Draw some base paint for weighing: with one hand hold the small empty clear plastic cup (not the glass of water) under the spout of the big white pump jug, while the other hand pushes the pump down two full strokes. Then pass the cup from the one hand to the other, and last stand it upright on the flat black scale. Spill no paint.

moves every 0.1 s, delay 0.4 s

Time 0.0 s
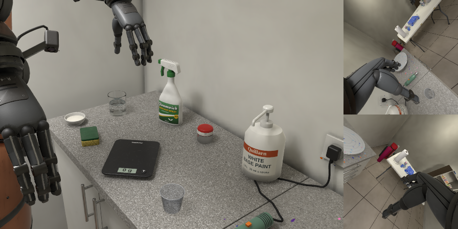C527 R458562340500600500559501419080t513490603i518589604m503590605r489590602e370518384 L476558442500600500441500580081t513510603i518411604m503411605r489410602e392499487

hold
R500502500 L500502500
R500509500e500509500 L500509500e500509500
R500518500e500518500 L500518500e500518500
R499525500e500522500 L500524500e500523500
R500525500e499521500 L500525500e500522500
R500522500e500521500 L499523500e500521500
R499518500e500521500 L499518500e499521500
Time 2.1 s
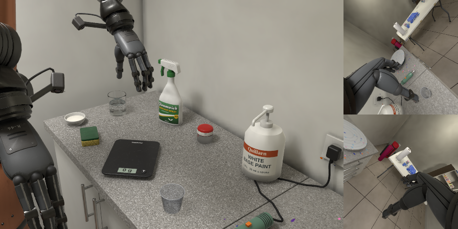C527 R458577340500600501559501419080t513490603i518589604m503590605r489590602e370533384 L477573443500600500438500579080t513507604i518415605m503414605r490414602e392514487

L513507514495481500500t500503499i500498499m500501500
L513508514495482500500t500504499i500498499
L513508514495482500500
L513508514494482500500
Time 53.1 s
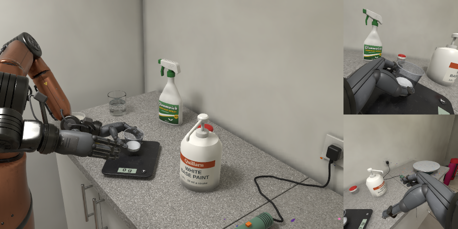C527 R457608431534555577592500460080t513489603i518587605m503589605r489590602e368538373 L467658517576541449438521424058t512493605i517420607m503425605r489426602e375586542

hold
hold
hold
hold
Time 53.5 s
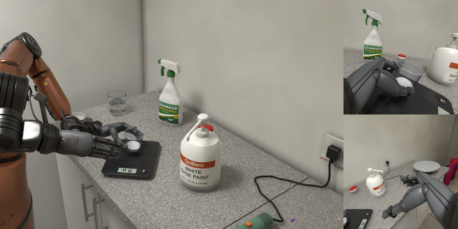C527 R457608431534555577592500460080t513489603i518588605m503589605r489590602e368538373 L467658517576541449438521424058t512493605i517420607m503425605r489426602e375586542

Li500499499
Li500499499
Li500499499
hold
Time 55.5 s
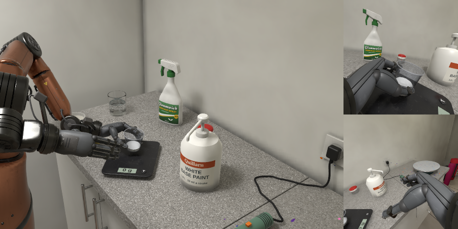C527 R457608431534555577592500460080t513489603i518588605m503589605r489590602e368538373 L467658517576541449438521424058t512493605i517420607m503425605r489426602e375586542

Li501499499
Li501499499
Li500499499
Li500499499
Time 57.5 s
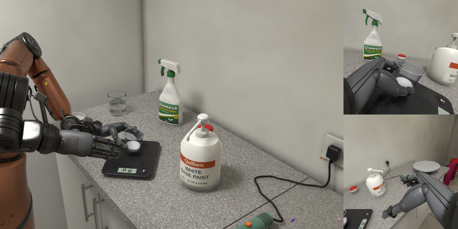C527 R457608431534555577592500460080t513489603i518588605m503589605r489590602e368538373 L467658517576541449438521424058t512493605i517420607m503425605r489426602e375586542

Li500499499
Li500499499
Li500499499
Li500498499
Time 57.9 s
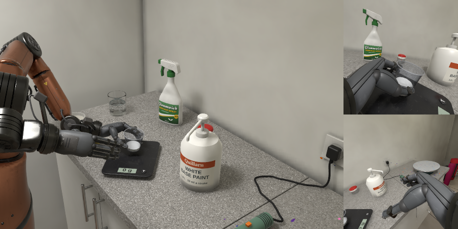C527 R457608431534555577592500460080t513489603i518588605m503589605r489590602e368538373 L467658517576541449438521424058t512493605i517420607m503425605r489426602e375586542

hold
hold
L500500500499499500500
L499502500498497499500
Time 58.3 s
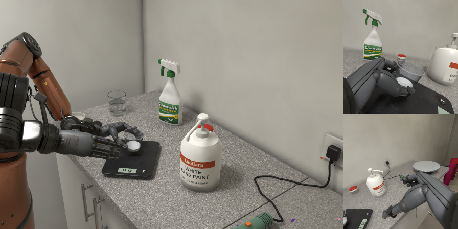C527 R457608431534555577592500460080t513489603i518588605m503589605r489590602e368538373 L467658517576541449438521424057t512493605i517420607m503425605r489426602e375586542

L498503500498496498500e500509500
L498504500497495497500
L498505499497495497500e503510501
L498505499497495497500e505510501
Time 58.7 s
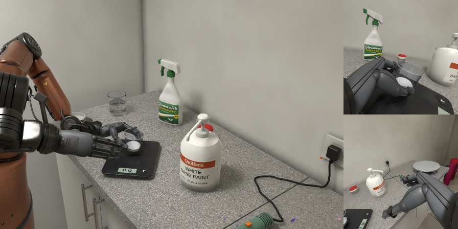C527 R457608431534555577592500460080t513489603i518588605m503589605r489590602e368538373 L467658517577540450439520423058t512493605i517420607m503425605r489426602e375587542

L498504499497495497500e501511500
L498504499497496498500e499512499
L499504500498497498500e500508500
L499505500499498499500i500499499e505507500
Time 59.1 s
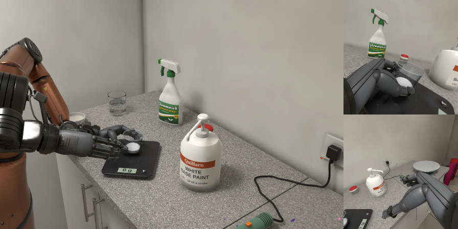C527 R457608431534555577592500460080t513489603i518588605m503589605r489590602e368538373 L466660517582534454446519418058t512493605i517420607m503425605r489426602e376592542

L500505500i500499499e507503501
L500505500i500499499e510500502
Le507499501
Li500498499
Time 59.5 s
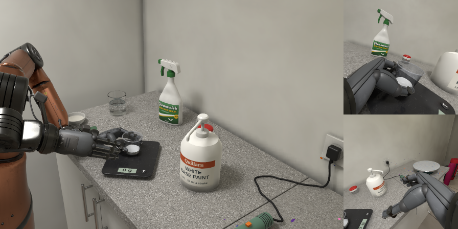C527 R457608431534555577592499460080t513489603i518588605m503589605r489590602e368537373 L465662517585530457451518415058t512493605i517420607m503425605r489426602e376595542

hold
hold
hold
hold
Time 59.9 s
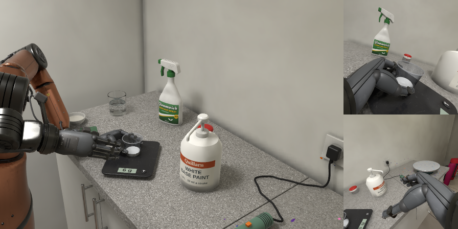C527 R457608431534555577592500460080t513489603i518588605m503589605r489590602e368537373 L465663517585530457451518415057t512493605i517420607m503425605r489426602e379595543

hold
hold
hold
hold
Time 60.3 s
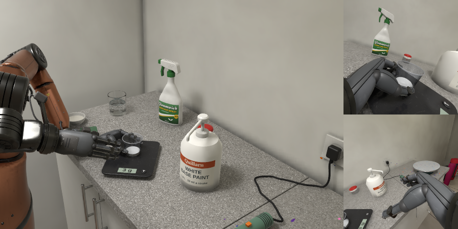C527 R457608431534555577592500460080t513489603i518588605m503589605r489590602e368538373 L465663517585531457451518415057t512493605i517420607m503425605r489426602e379595543

hold
hold
hold
hold
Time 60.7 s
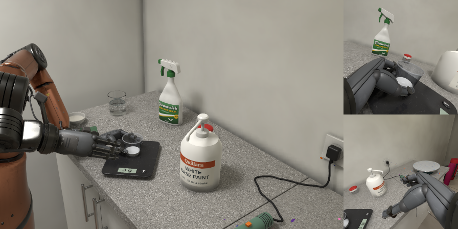C527 R457608431534555577592500460080t513489603i518588605m503589605r489590602e368538373 L465663517585531457451518415057t512493605i517420607m503425605r489426602e379595543

hold
hold
hold
hold
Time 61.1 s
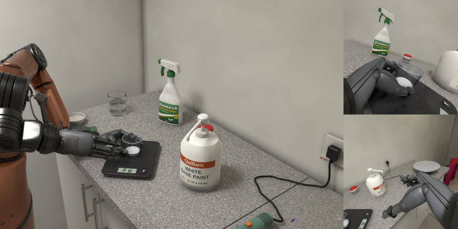C527 R457608431534555577592500460080t513489603i518588605m503589605r489590602e368538373 L465663517585531457451518415058t512493605i517420607m503425605r489426602e379595543

hold
hold
Li500499499
hold
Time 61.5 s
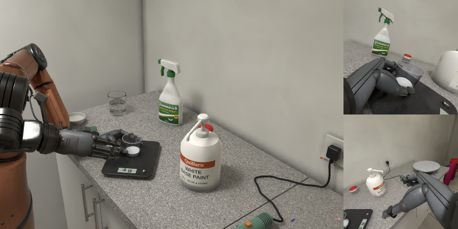C527 R457608431534555577592500460080t513489603i518588605m503589605r489590602e368538373 L465663517585531457451518415058t512493605i517420607m503425605r489426602e379595543

hold
hold
hold
hold
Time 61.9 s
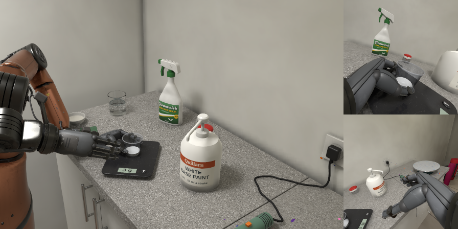C527 R457608431534555577592500460080t513489603i518588605m503589605r489590602e368538373 L465663517585531457451518415057t512492605i517420607m503425605r489426602e379595543

hold
hold
hold
hold
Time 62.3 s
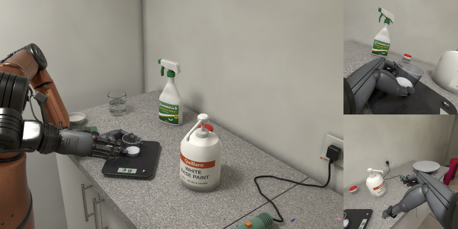C527 R457608431534555577592500460080t513489603i518588605m503589605r489590602e368538373 L465663517585531457451518415057t512492605i517420607m503425605r489426602e379595543

hold
hold
hold
hold
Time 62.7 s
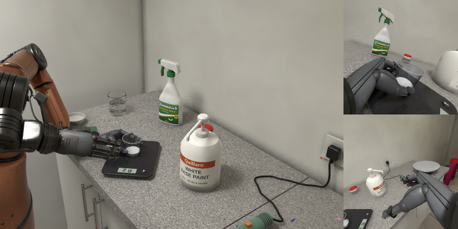C527 R457608431534555577592500460080t513489603i518588605m503589605r489590602e368538373 L465663517585531457451518415057t512492605i517420607m503425605r489426602e379595543

hold
hold
hold
hold
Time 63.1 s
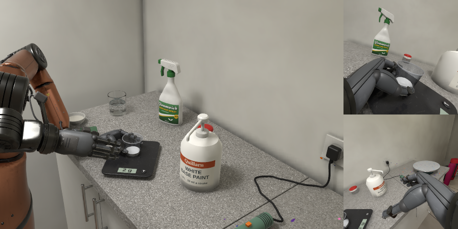C527 R457608431534555577592500460080t513489603i518588605m503589605r489590602e368538373 L465663517585531457451518415057t512492605i517420607m503425605r489426602e379595543

hold
hold
hold
hold
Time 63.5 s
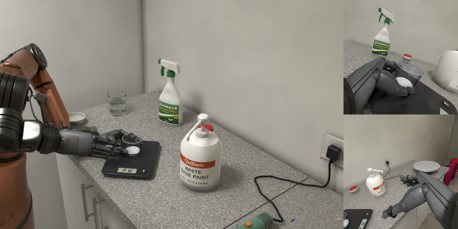C527 R457608431534555577592500460080t513489603i518588605m503589605r489590602e368538373 L465663517585531457451518415057t512492605i517420607m503425605r489426602e379595543

hold
Lt500496500i501499499
Li501499499
Li500499499
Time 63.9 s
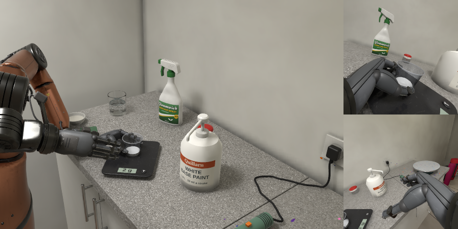C527 R457608431534555577592500460080t513489603i518588605m503589605r489590602e368538373 L465663517585531457451518415057t512492605i517420607m503425605r489426602e379595543

Lt501496500i500499499
Li500499499
Li500499499
Li500498499
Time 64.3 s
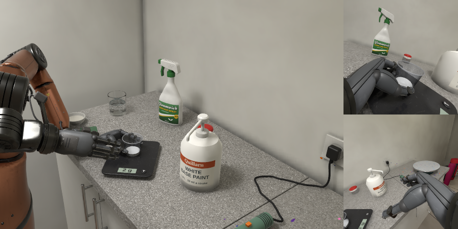C527 R457608431534555577592500460080t513489603i518588605m503589605r489590602e368538373 L465663517585531457451518415057t512492605i518420607m503425605r489426602e379595543

hold
hold
hold
hold
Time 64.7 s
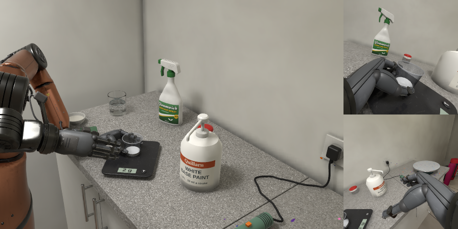C527 R457608431534555577592500460080t513489603i518588605m503589605r489590602e368538373 L465663517585531457451518415057t512492605i518420607m503425605r489426602e379595543

hold
hold
hold
hold
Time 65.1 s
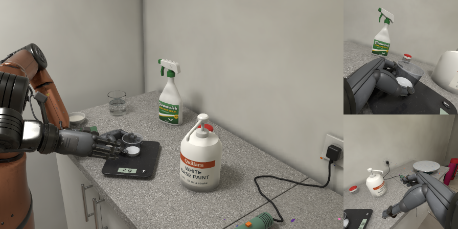C527 R457608431534555577592500460080t513489603i518588605m503589605r489590602e368538373 L465663517585531457451518415057t512492605i517420607m503425605r489426602e379595543

hold
hold
hold
hold
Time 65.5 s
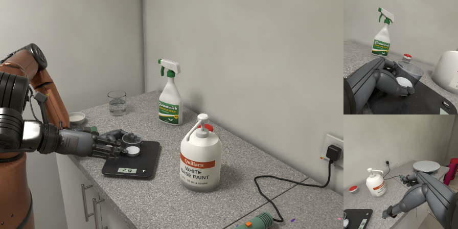C527 R457608431534555577592500460080t513489603i518588605m503589605r489590602e368538373 L465663517585531457451518415057t512492605i517420607m503425605r489426602e379595543

hold
Li500499499
Li500499499
Li500499499
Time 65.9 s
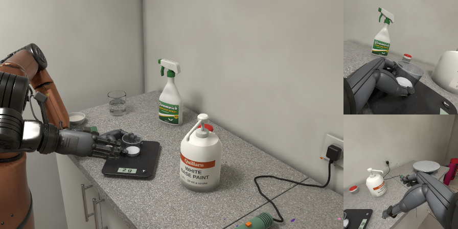C527 R457608431534555577592500460080t513489603i518588605m503589605r489590602e368538373 L465663517585531457451518415057t512492605i517420607m503425605r489426602e379595543

Li500499499
Li500499499
Li500499499
hold
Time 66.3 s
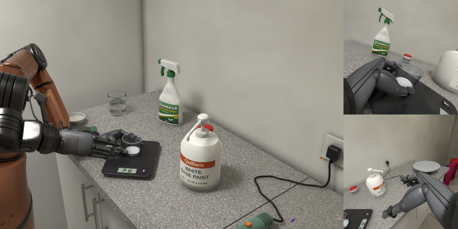C527 R457608431534555577592500460080t513489603i518588605m503589605r489590602e368538373 L465663517585531457451518415057t512492605i517420607m503425605r489426602e379595543

hold
hold
hold
hold
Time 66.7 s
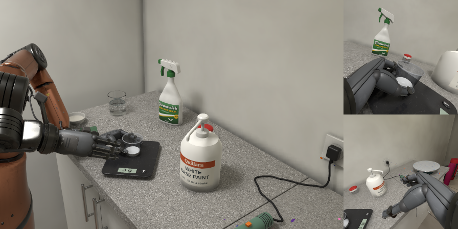C527 R457608431534555577592500460080t513489603i518588605m503589605r489590602e368538373 L465663517585531457451518415057t512492605i517420607m503425605r489426602e379595543

hold
hold
hold
Li500497499
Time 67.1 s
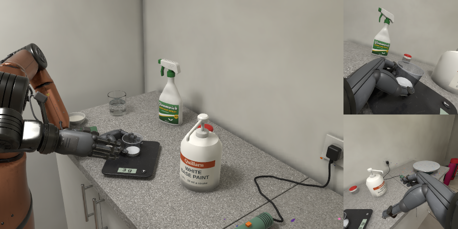C527 R457608431534555577592500460080t513489603i518588605m503589605r489590602e368538373 L465663517585531457451518415057t512492605i517420607m503425605r489426602e379595543

Lt501498500i500499500
Lt500501500
Lt500503500i500499500m500497500r500497500
Lt500505500m500495500r500495500
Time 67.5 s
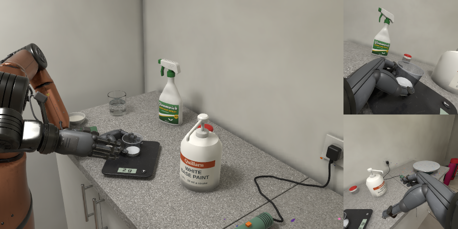C527 R457608431534555577592500460080t513489603i518588605m503589605r489590602e368538373 L465663517585531457451518415057t512492605i517420607m503425605r489426602e379595543

Lt500513500i500497499m500489500r500490500
Li500495499r500491500
Lt500508499i500493498
Lr500497500
